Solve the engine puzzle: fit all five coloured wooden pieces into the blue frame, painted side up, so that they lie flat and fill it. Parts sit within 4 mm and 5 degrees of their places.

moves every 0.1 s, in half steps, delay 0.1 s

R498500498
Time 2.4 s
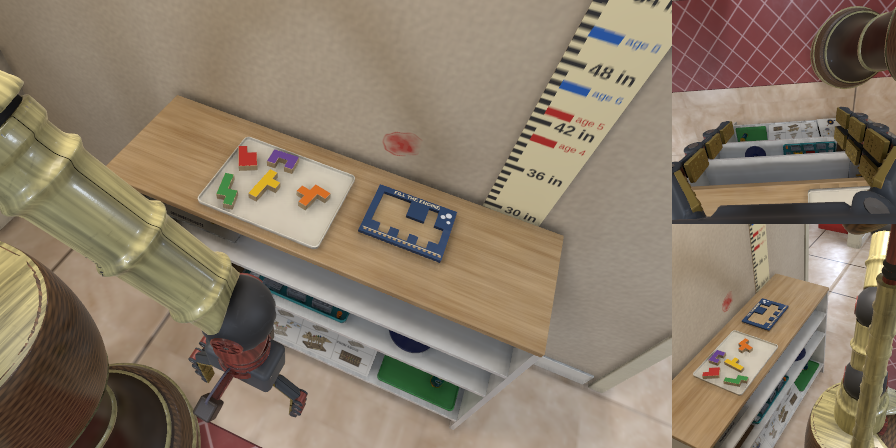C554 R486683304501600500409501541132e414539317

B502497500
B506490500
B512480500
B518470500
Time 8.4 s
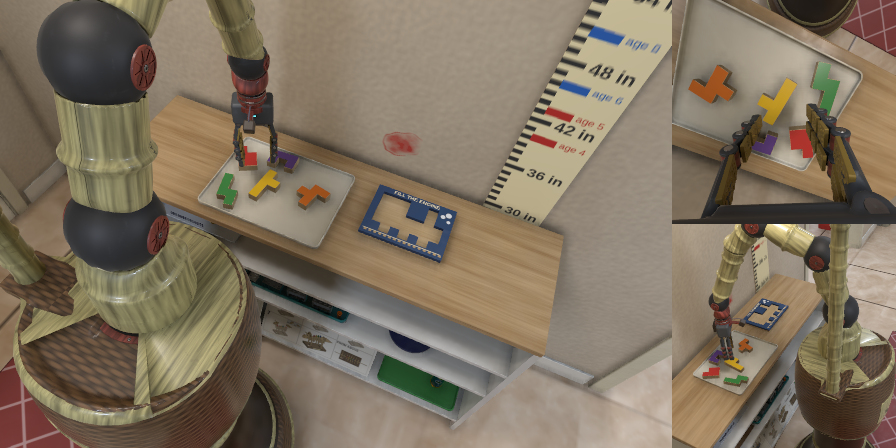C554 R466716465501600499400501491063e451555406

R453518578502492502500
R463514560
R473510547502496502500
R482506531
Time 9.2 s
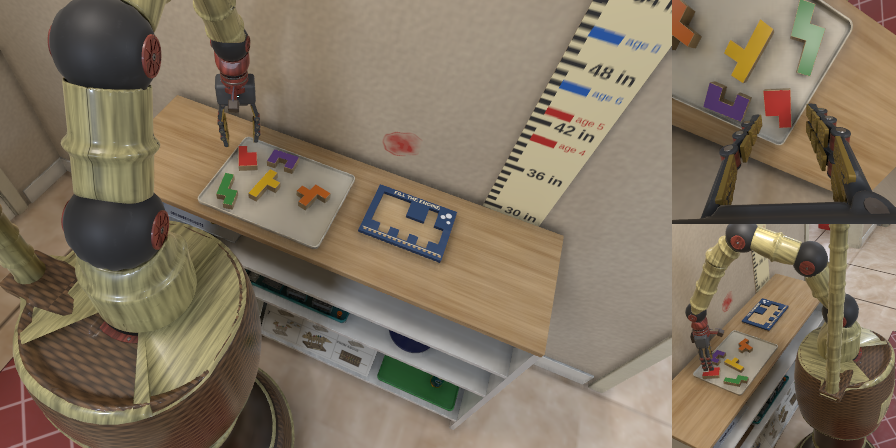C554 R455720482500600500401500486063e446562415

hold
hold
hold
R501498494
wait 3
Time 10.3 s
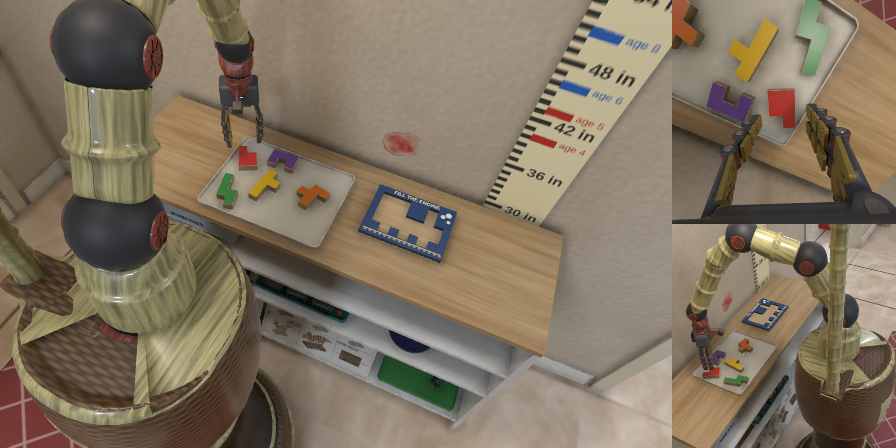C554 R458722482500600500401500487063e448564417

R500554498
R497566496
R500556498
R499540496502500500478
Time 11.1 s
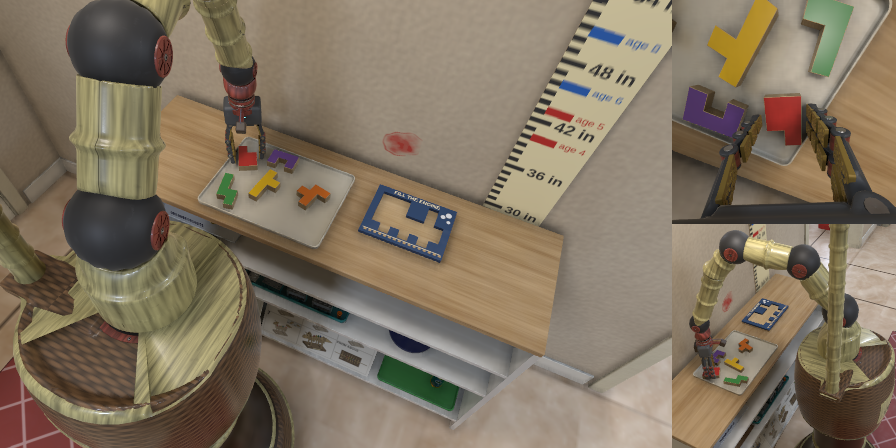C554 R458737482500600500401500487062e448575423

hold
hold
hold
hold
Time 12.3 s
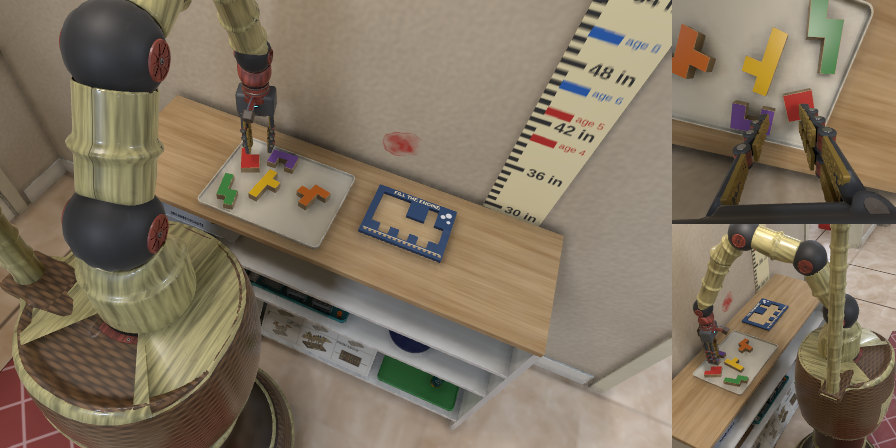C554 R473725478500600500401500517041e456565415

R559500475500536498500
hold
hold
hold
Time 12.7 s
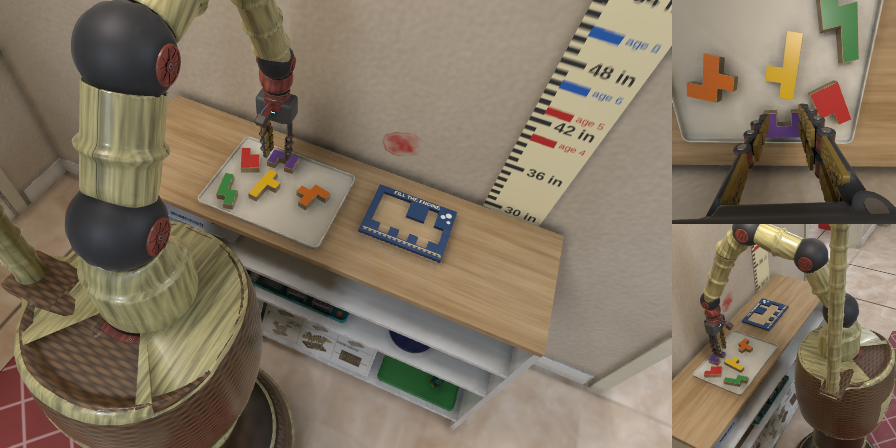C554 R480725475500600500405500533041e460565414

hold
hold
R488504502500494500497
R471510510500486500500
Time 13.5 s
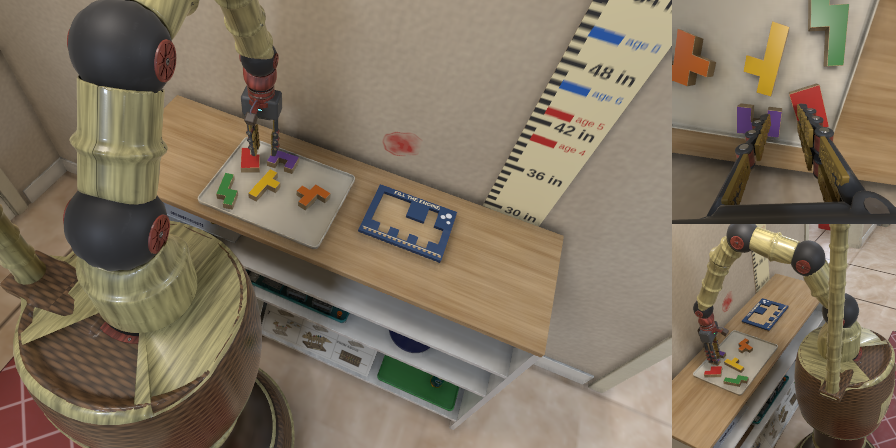C554 R467729482501600500401501511038e453569419

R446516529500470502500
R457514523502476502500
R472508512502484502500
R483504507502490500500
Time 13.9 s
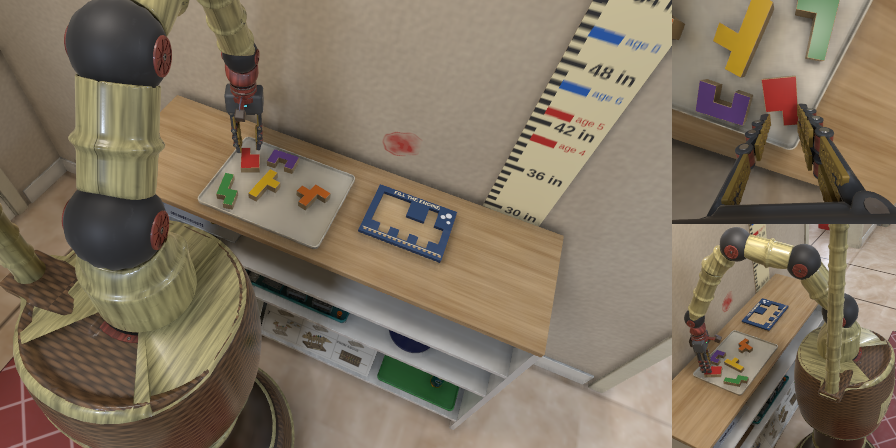C554 R458732487500600500400500492038e448572422

hold
R498502498
hold
hold
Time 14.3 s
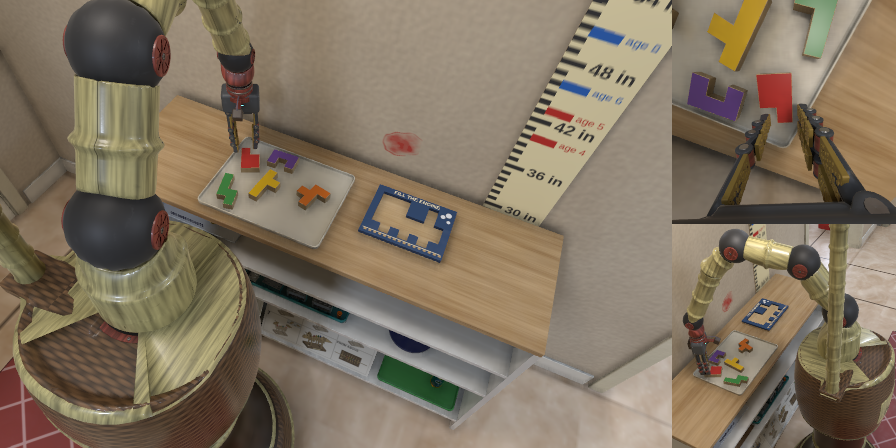C554 R457732488500600500400500491038e447573423

R500504498
R499512496
R499522496
R499526496500500500477
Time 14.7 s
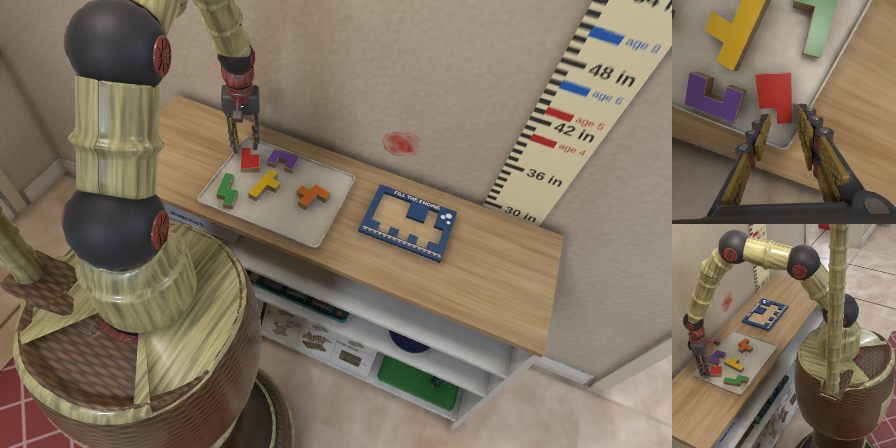C554 R457734488500600500400500491038e447575424

R500520498
R500512498
R500506498
hold
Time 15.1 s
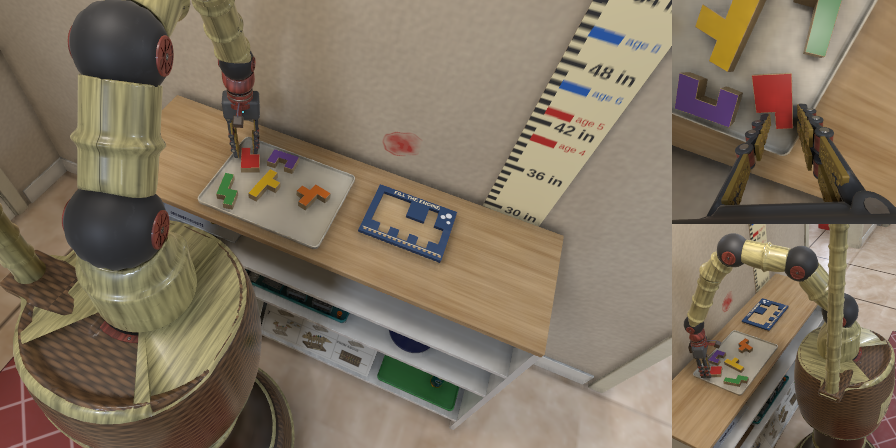C554 R456738488500600500400500491034e447577425

hold
hold
hold
hold
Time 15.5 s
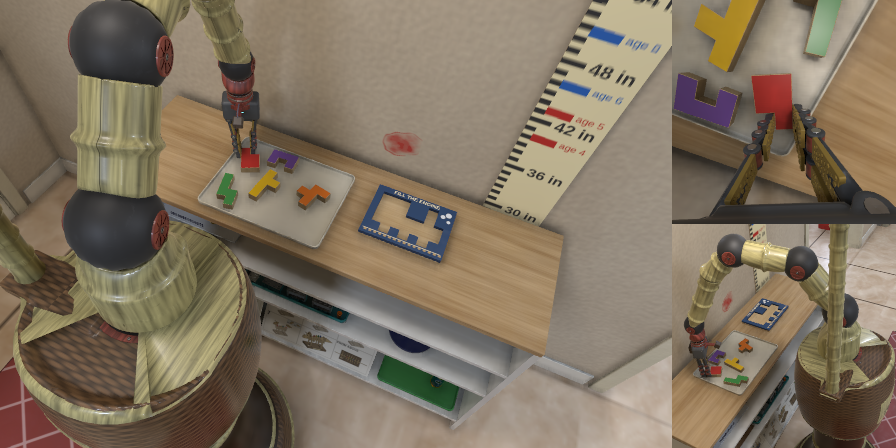C554 R456738488500600500400500491024e447577425

R502472498
R503446495500502500500
R517432491500510500500
R534444483498518500500
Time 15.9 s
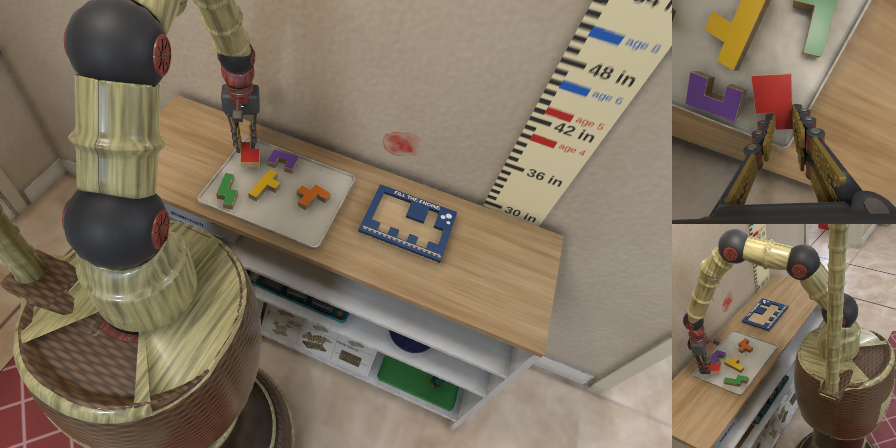C554 R457731488500600501400500492024e447573423

R557466477500530500500
R574488470500540500500
R594500463500550500500
R607500459498558500500
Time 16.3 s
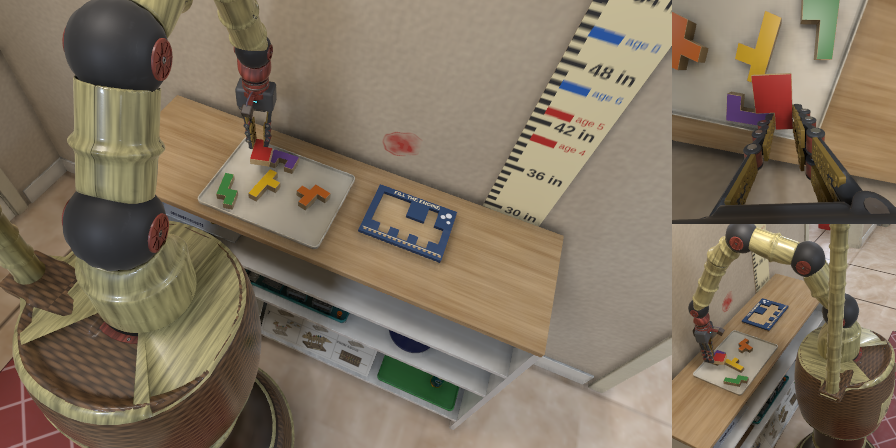C554 R470725483500600501401500515024e453567418

R613500457500560500500
R611500457500560498500
R610500455500560498500
R611498457500560498500
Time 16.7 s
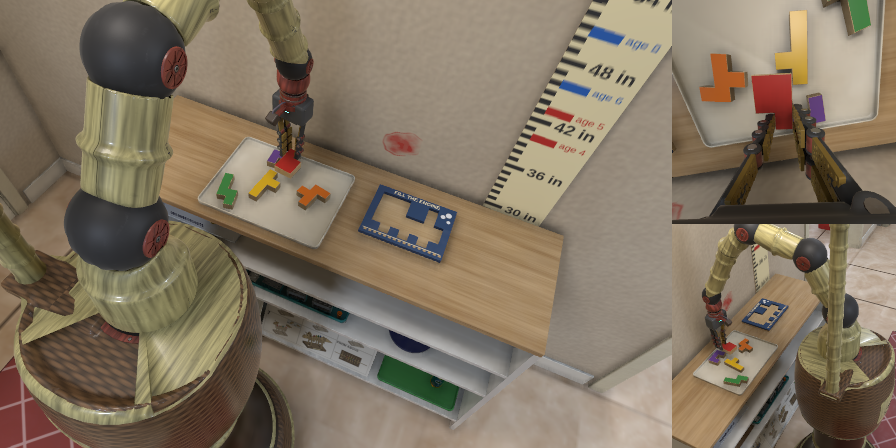C554 R495725474499600500420499559024e469567412

R613498457500560498500
R613500459498560498500
R611500459498560498500
R611500457500560498500
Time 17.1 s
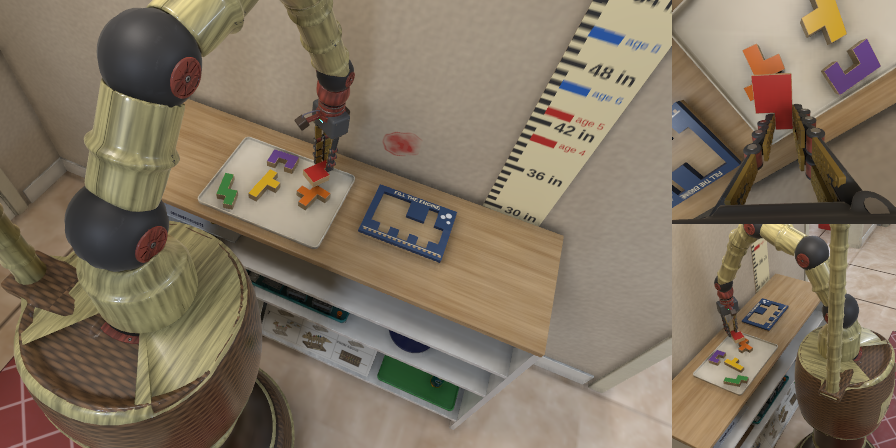C554 R519725466499600500452500588024e482569407

R611498457500560498500
R611500457500560498500
R611500459500560498500
R609500459500558498500
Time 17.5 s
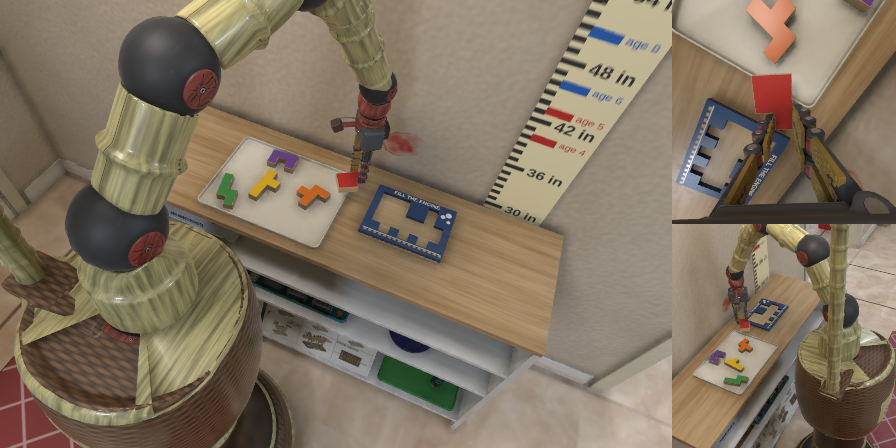C554 R542725458499600500493500600024e495572401

R600500463500554498500
R586500467500548498500
R567506474500538498500
R550512480500528498500
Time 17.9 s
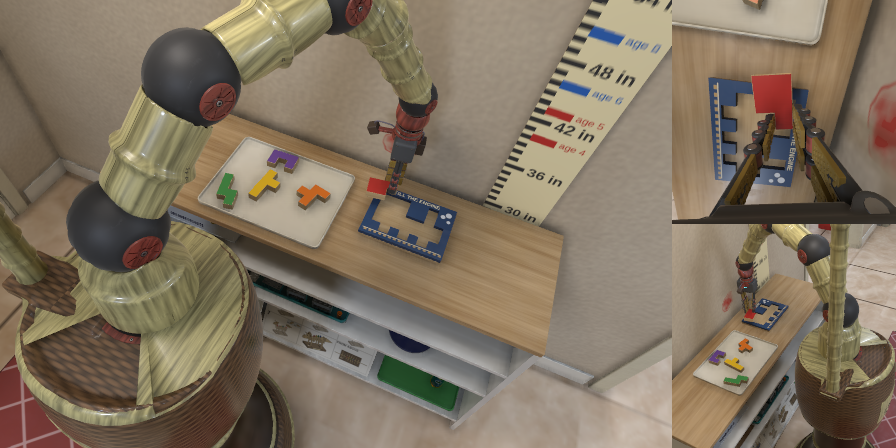C554 R559725451499600500525500597024e503575398

R532514487500518498500
R519512491500512498500
hold
R500502498
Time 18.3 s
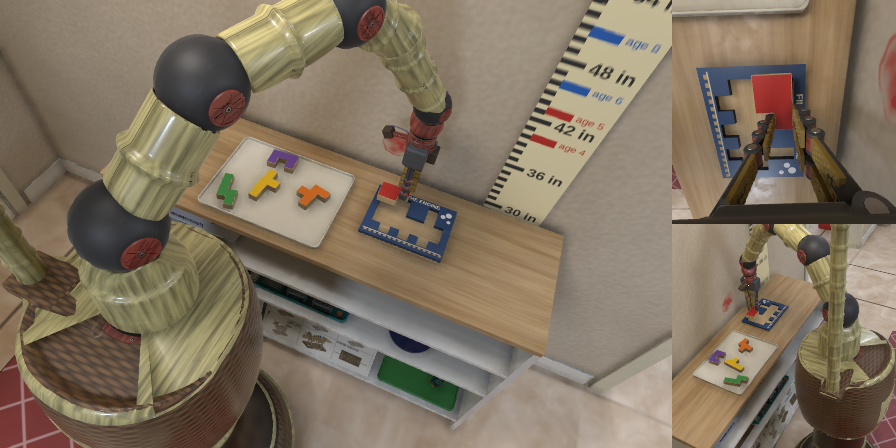C554 R566728449500600500537500593024e507579396

R498498498
hold
hold
R506500497
R512500496
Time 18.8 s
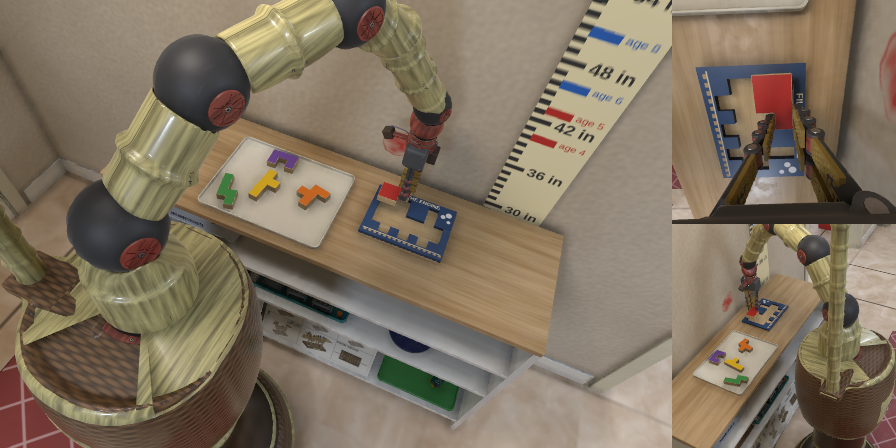C554 R566728449500600500537500593024e508580396

R512500496
R508498497
R502498498502502500500
R500498498
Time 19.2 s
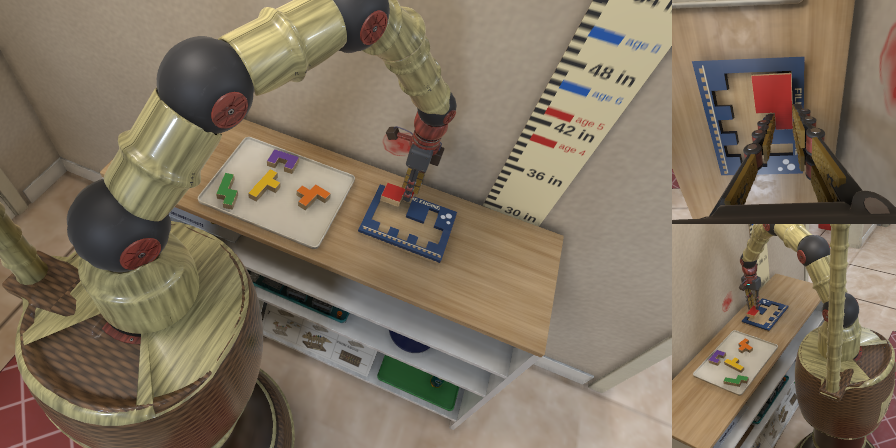C554 R569728449500600500537500593024e509580396

R498498498500500500500
hold
hold
R496512499
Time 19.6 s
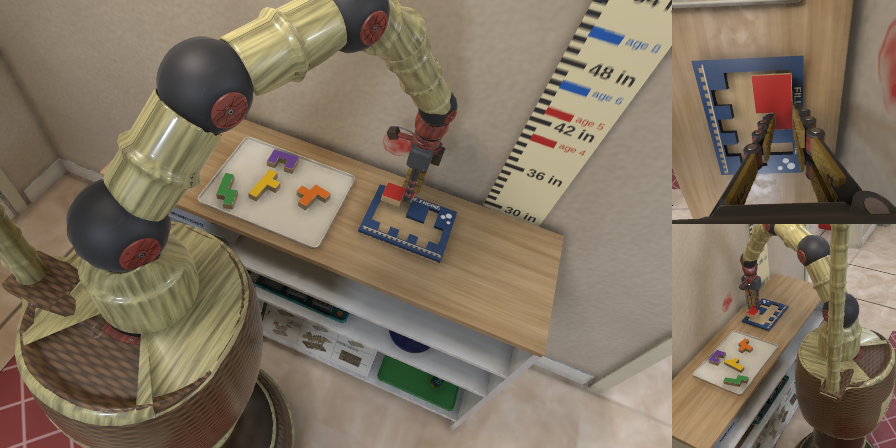C554 R569728449500600500537500593024e509580396

R496524499
R495528497
R498518498
R498506498
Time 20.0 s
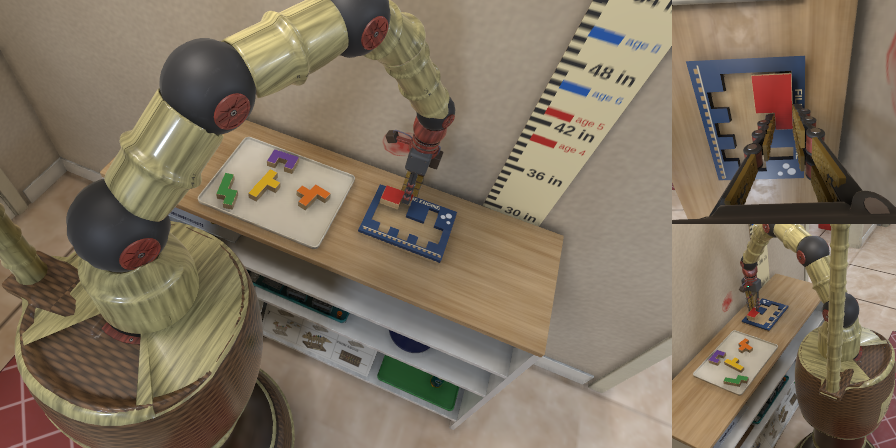C554 R569732449500600500537500593024e510583397

hold
hold
hold
R498500500
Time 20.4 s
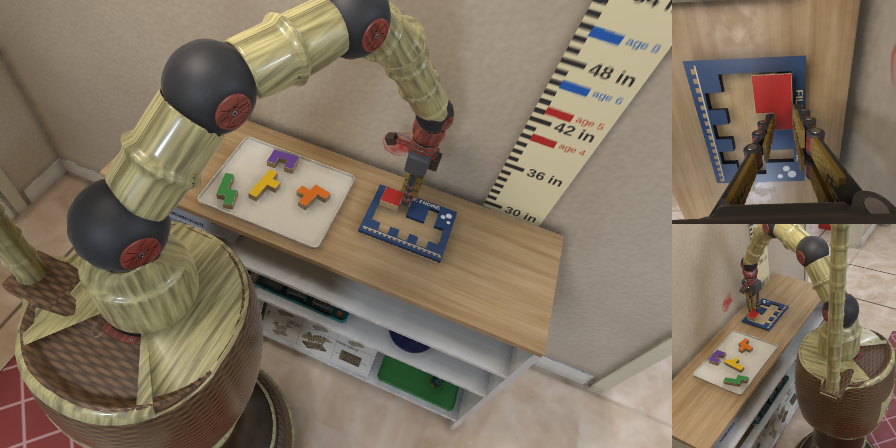C554 R568733449500600500537500593024e510584397

R496502501
R496506499
R498510498
R498512498
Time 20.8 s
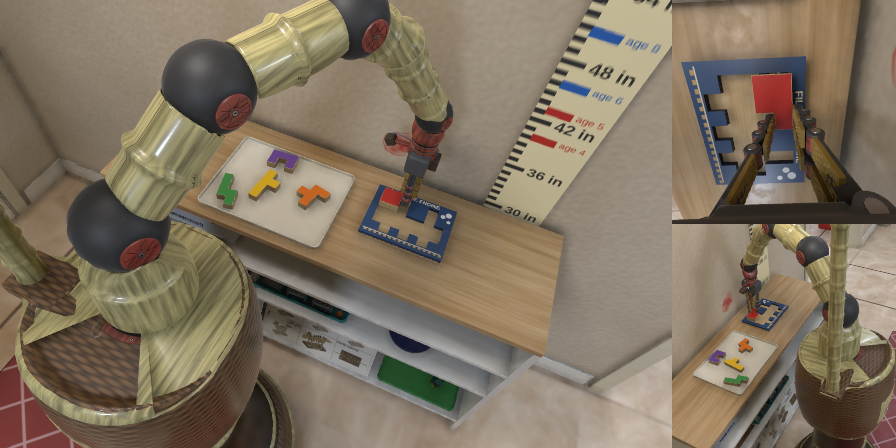C554 R568734449500600500537500593024e510585397

R498512498
R496510499
hold
hold
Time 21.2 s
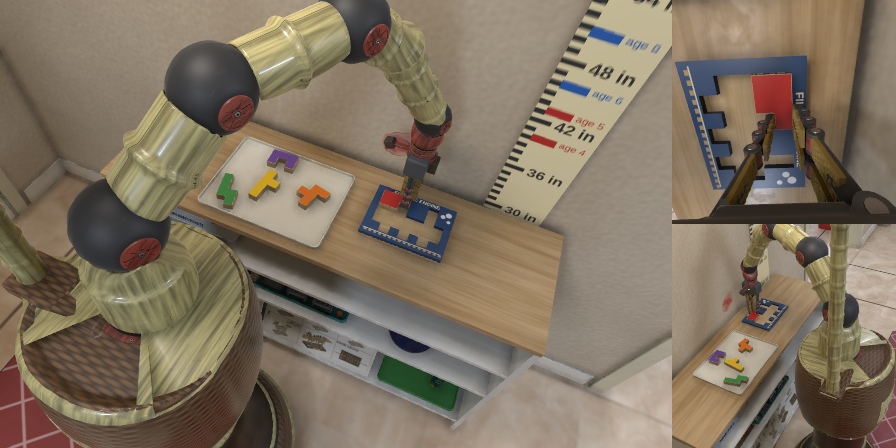C554 R568736449500600500537500593024e511586398

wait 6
R498498498500500500510
R498498498500500500506
hold
hold
hold
hold
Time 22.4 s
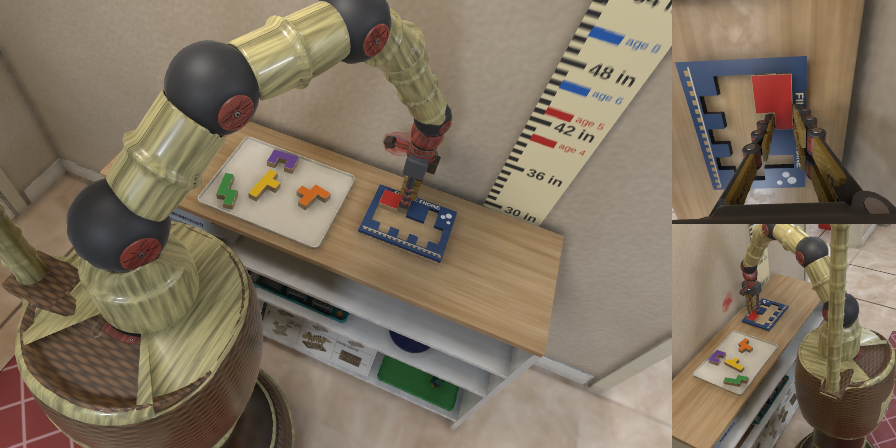C554 R568736449500600500537500593030e511586398

R498490498
R498472498
R490458500
R474458500500502500500
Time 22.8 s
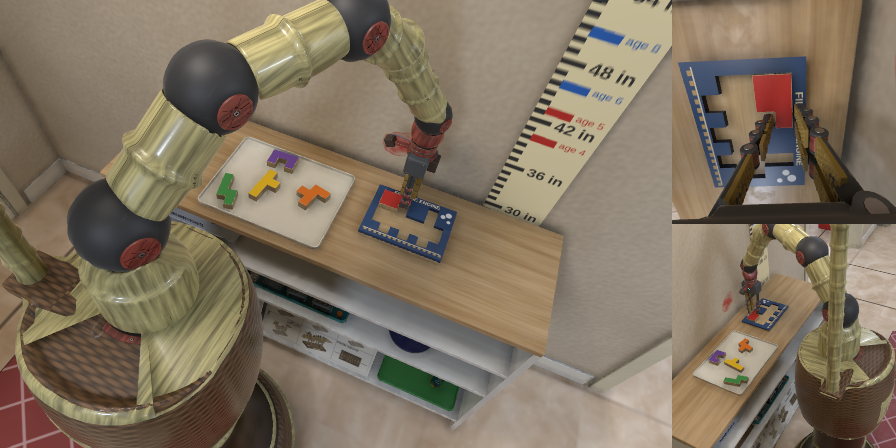C554 R568732449500600500537500593030e509582397

R451470499500506500540
R432486502500508500540
R411496503500508500540
R395500504500508500540
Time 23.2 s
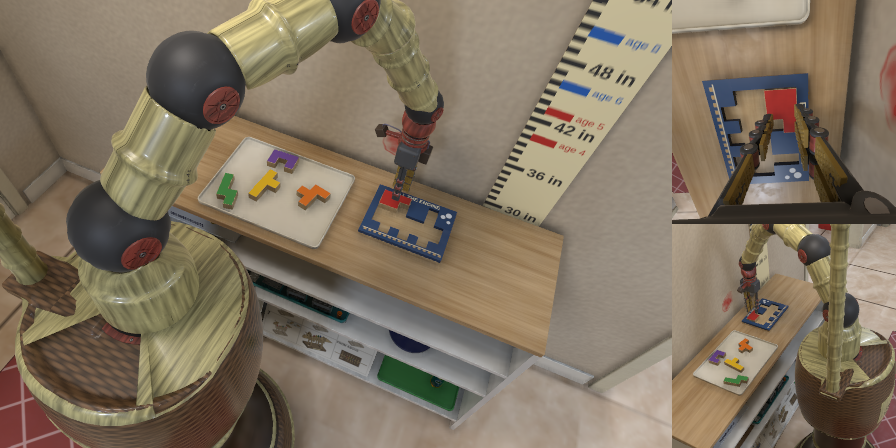C554 R560727450501600500540500591030e504576397

R385500503500510502540
R383500504500512502540
R383500502500512502540
R383500502500510502500
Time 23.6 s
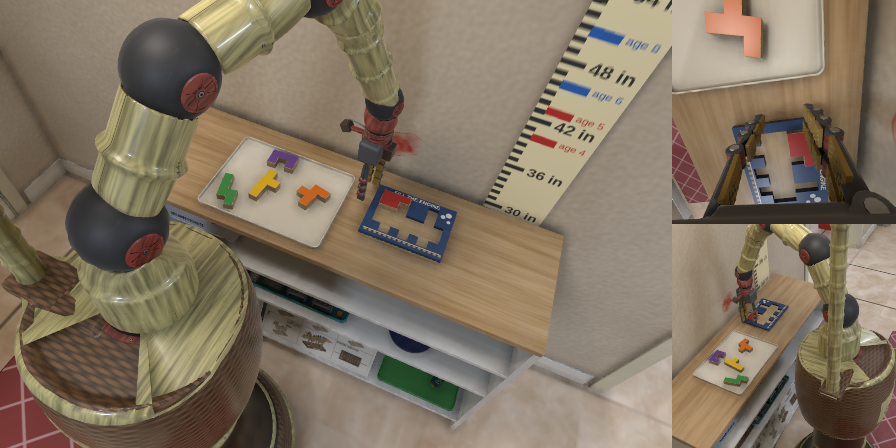C554 R535727451501600500548499588063e490568399

R391500502500510502500
R403500503500510500500
R419506502500508500500
R436514502500506502500
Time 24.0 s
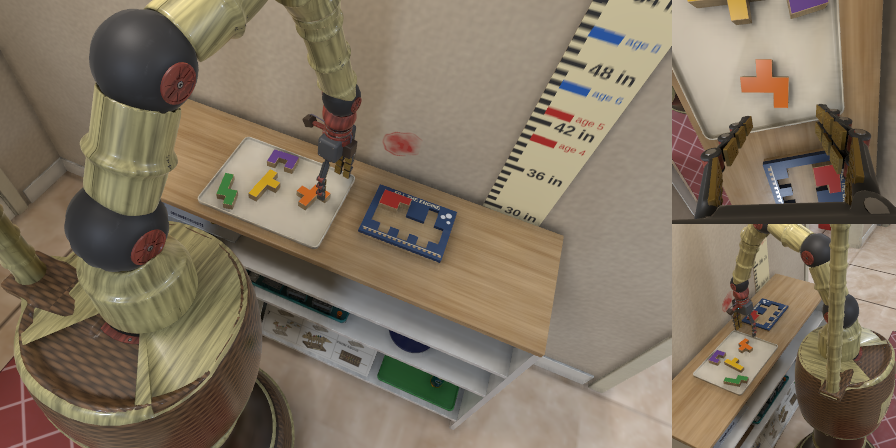C554 R513727451501600500554499584090e480564402

R456518501
R473518498500502502500
R485512496
hold
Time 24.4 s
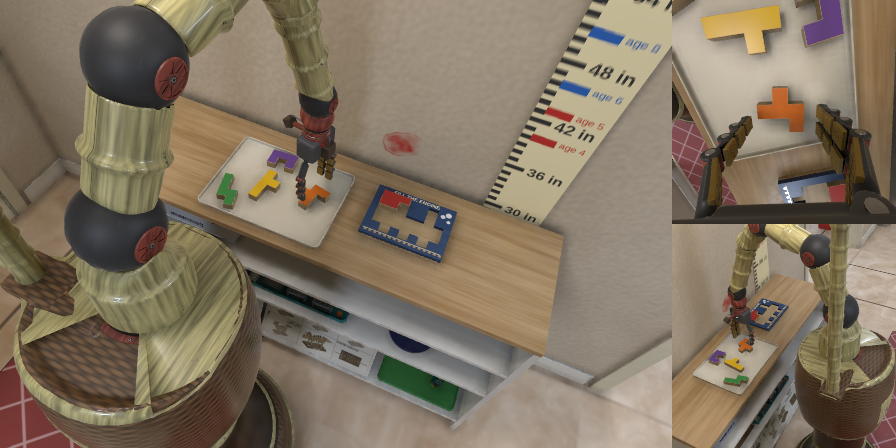C554 R505731452501600500556500583090e477566404

hold
hold
R500500498
hold
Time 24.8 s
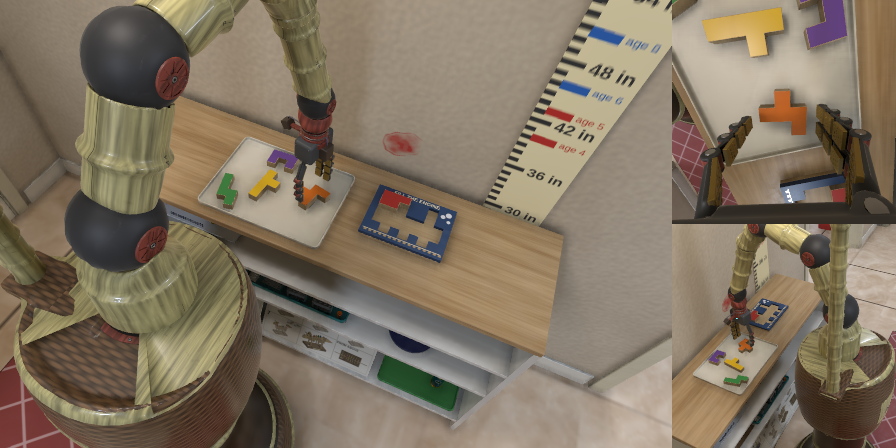C554 R504731452500600500556500583090e477566404

hold
R498500500
hold
hold
hold
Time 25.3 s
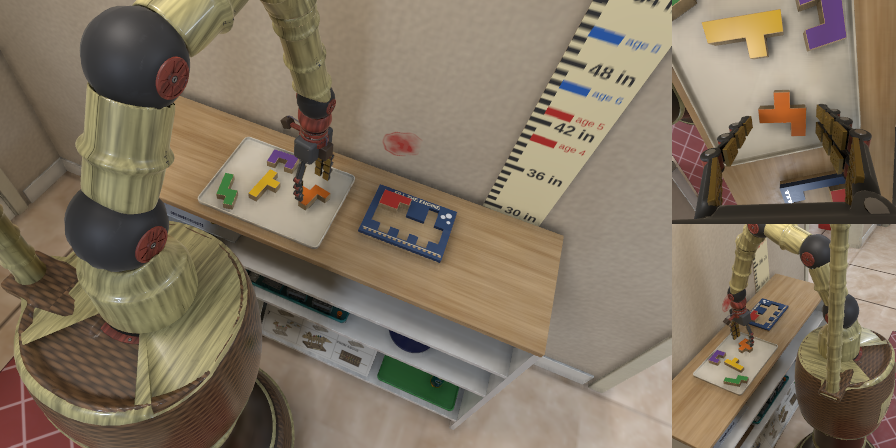C554 R504731452500600500556500583090e477566404

R501512494500502500500
R501522494500504500500
R499530494
R500528498500502500478
R499524496500500500500
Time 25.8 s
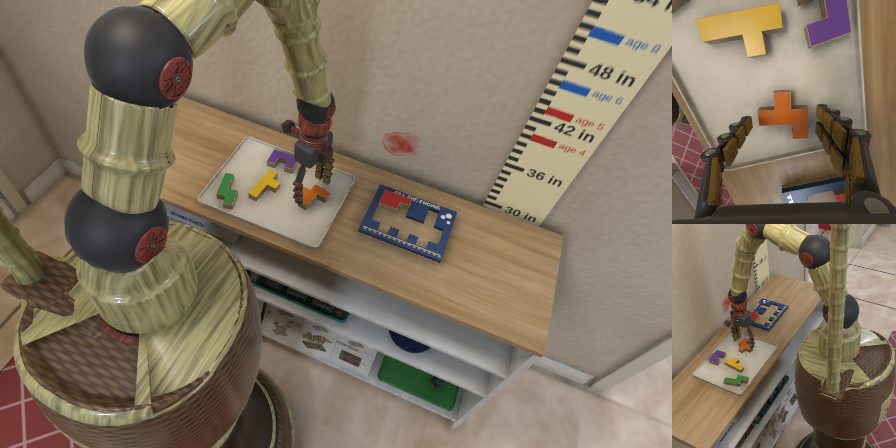C554 R504734452500600500557500582090e478568406

R500514498
R500506498
hold
hold
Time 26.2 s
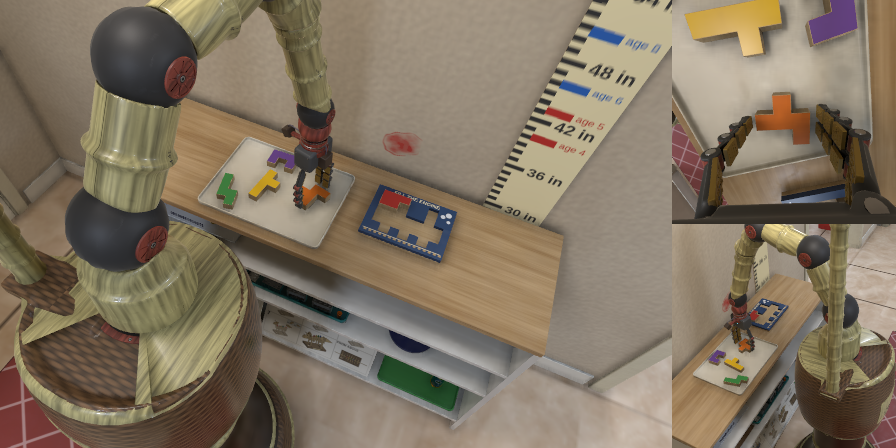C554 R504738452500600500557500582084e479571407

hold
hold
hold
R500474498
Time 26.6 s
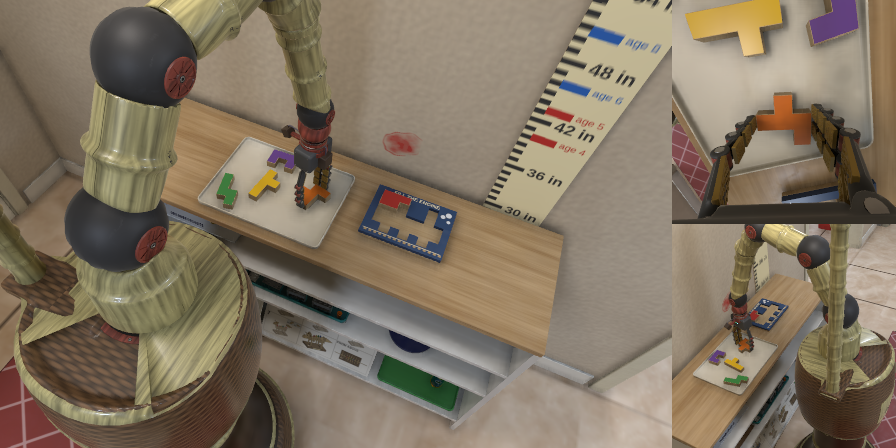C554 R504738452500600500557500582076e479571407

R502448498500498500500
R509434495502490500500
R519442489500480502500
R534464485500468502500
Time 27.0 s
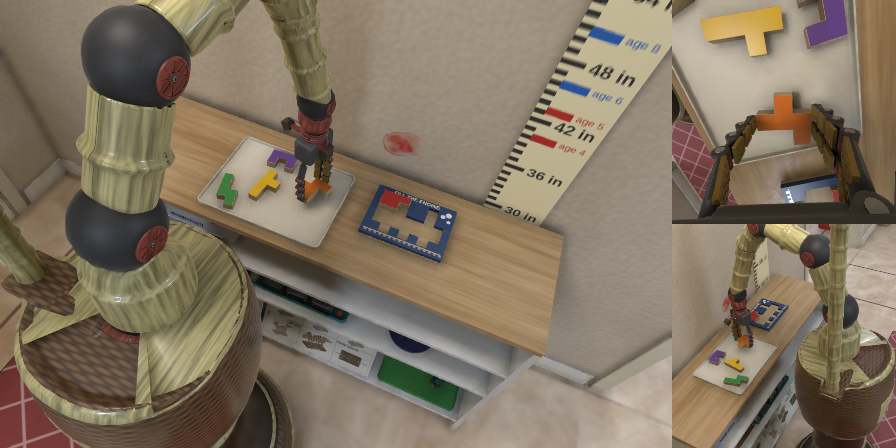C554 R505730451501600501555499583076e477565403

R546488483498454500500
R557502477498444500500
R563502476500436500500
R565500474502434500500
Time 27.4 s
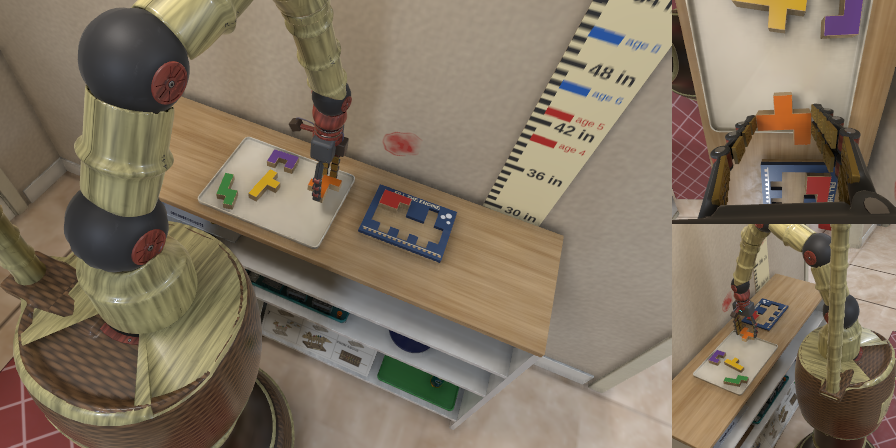C554 R515725448500600500522500598076e483563398

R565498474502432500500
R567498474500432500500
R567500474500432498500
R565502474500432498500
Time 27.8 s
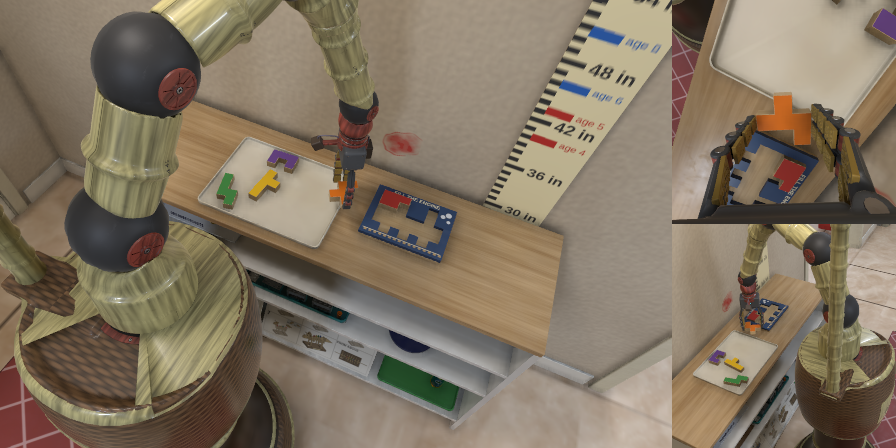C554 R527725443499600500480500598076e489564395

R563500474500432498500
R565498474500432500500
R563500472500434500500
R559500477502440500500
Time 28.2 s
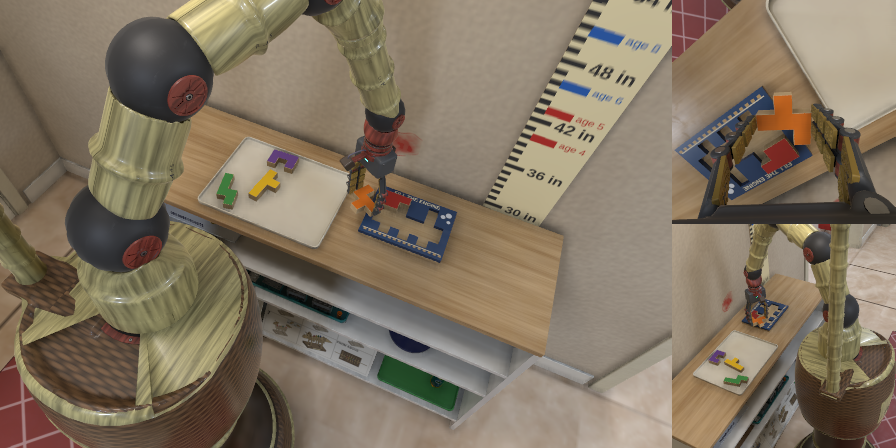C554 R541725438499600500436500577076e496566392

R547502479502446500500
R538502484502458498500
R528508488500468498500
R519512491500478498500
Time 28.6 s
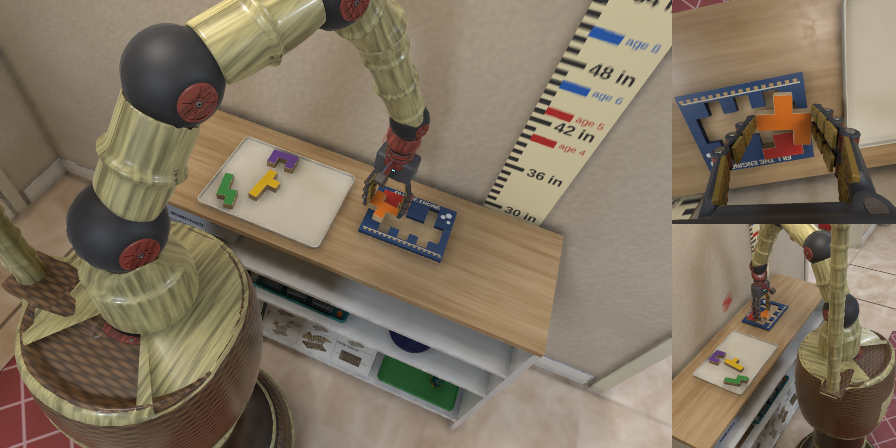C554 R553726434499600500411499545076e502570389

R511510494500486500500
R503506495
hold
hold
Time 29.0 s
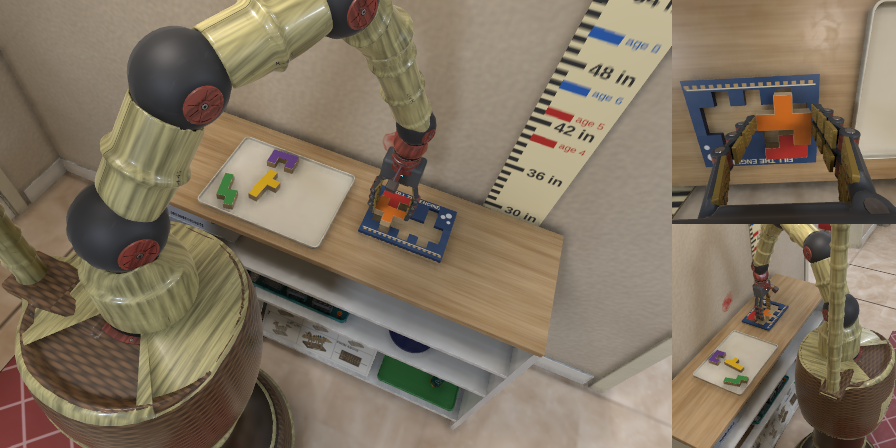C554 R555728433499600500407500538076e504571389

hold
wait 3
R496498499
hold
hold
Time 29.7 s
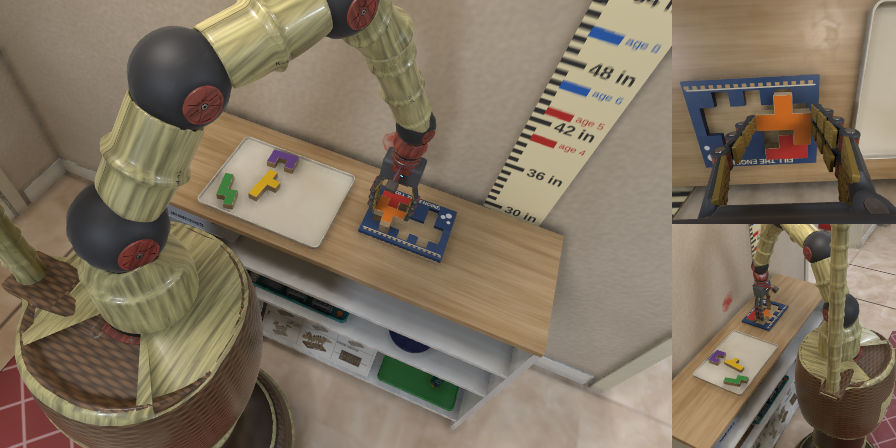C554 R555728433500600500407500538076e504571389

hold
R498508498500498500500
R498514498
R498514498500498500500
R498508498
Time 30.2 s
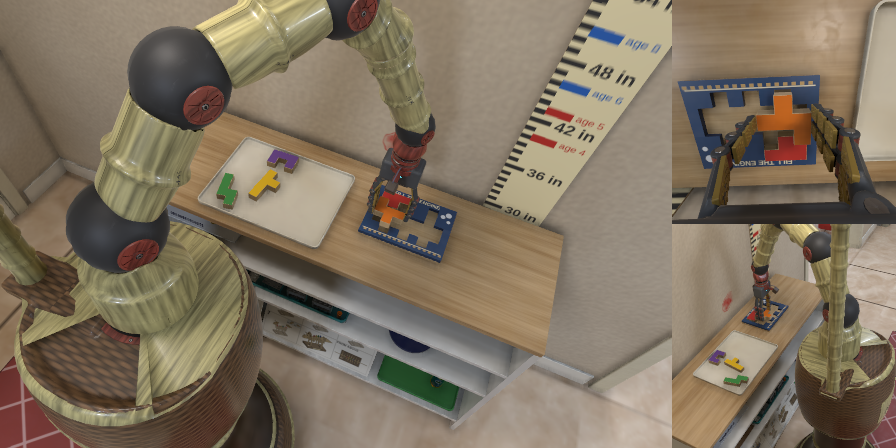C554 R555729433499600500407500537076e504572389

hold
hold
hold
hold
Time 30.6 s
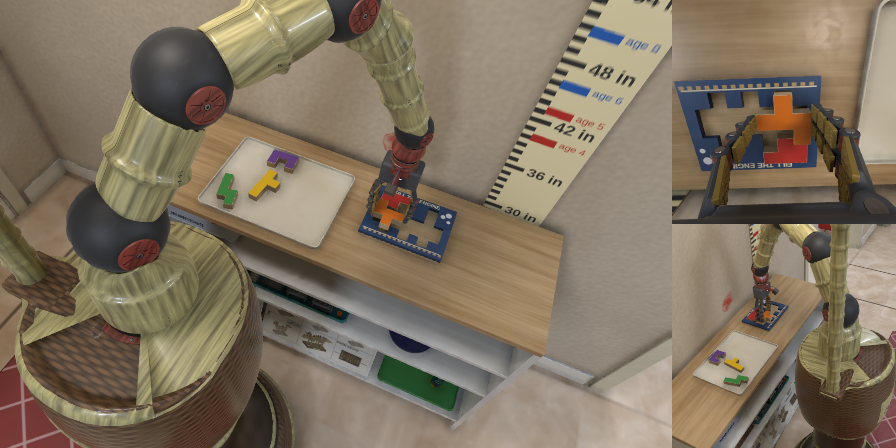C554 R555730433500600500407500537076e505573390

hold
R500504498
R498508498
R498512498
R498512498
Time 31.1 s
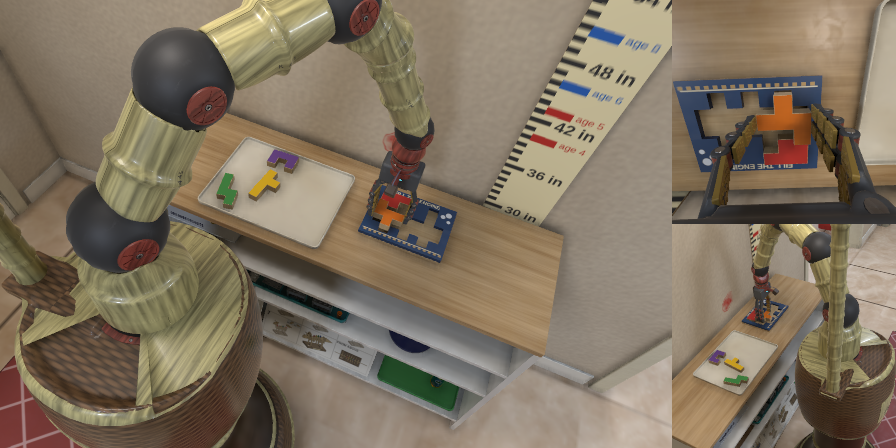C554 R555732433500600500407500537076e505574390

R498512498
R498512498
R496512499
R495512497
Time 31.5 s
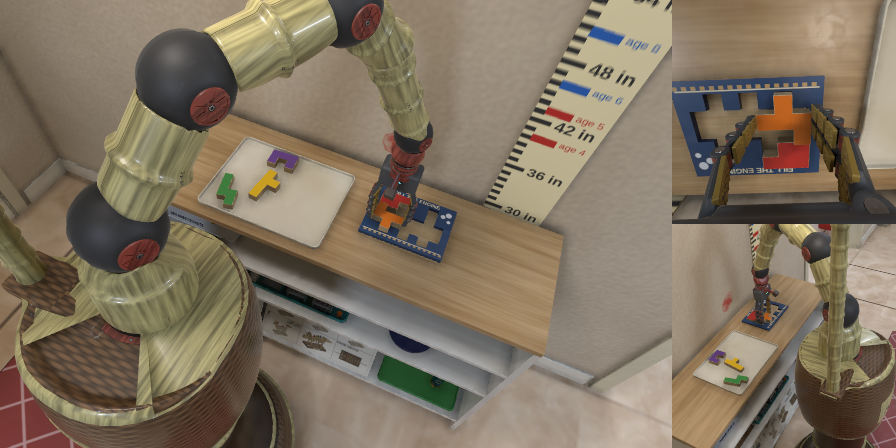C554 R555734433499600500407500537076e506576391

R495510497
R498508498
hold
R498500498
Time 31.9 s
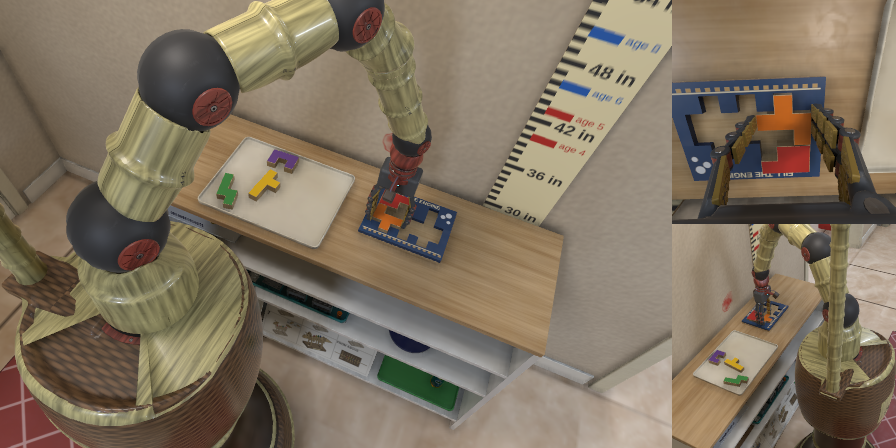C554 R555736433500600500407500537076e506577391

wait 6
R498500498500500500510
R498500498500500500507
hold
hold
hold
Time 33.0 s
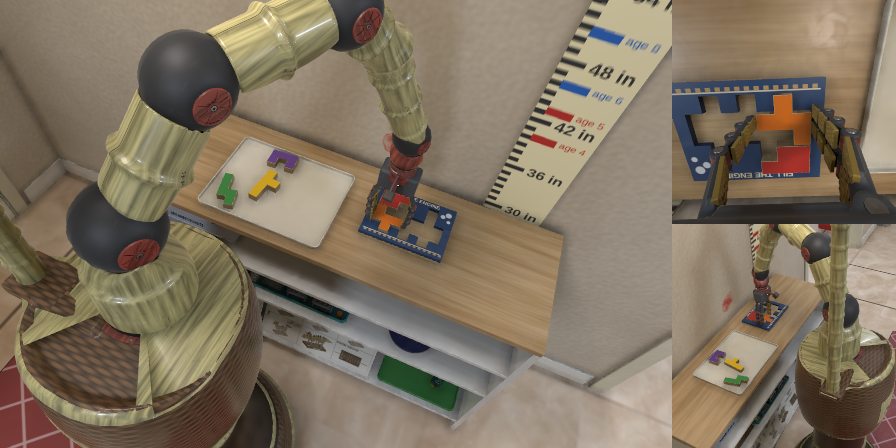C554 R555736433500600499407500537083e506577391

hold
R498492498
R498474498
R492460499
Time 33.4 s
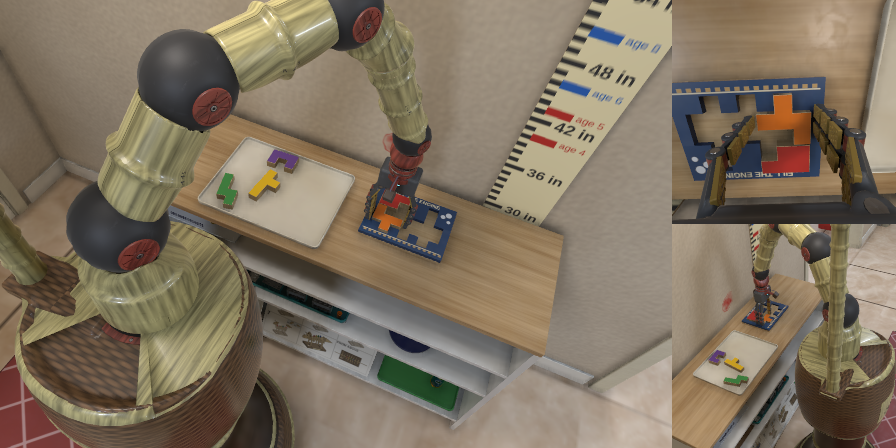C554 R555735433499600499407500537083e506577391

R478456503
R457466507500502500460
R436482516500502500460
R414496519500504500460
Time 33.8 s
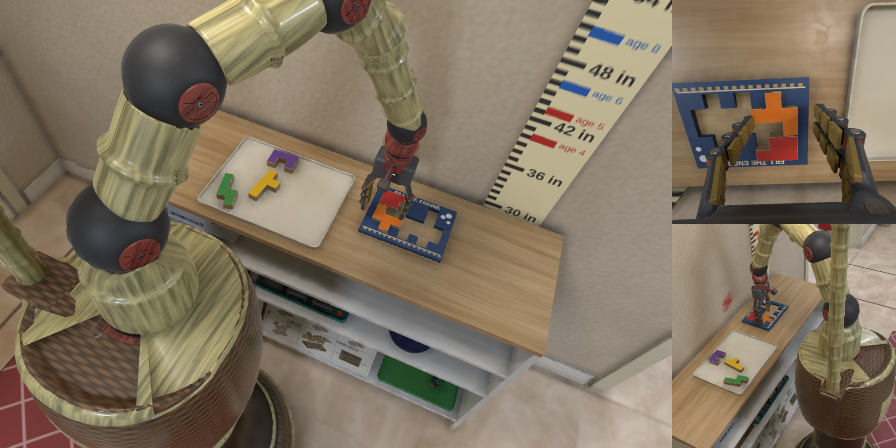C554 R547727435500600500407500538083e500569390

R398500524500504500500
R390498525500504500460
R387500525500504502466
R387500525502504502500
